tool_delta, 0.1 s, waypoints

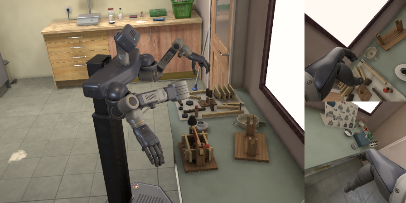R -52 788 989, 0 100 0, 64 0 -77, 96, tips 15 -12 123, 21 106 124, 4 106 125, -13 107 122, -28 104 102. L 269 779 1803, 21 98 -4, -93 21 29, 61, tips 15 -8 124, 24 -82 125, 6 -85 125, -10 -40 66, -21 -39 60. Base. Camera 1908, -3 48 88, 100 7 0

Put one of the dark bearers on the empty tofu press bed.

R500502501500500499500 L455547538505500499473t500485500i500511500m500515500r500500501l500500500 B500500500
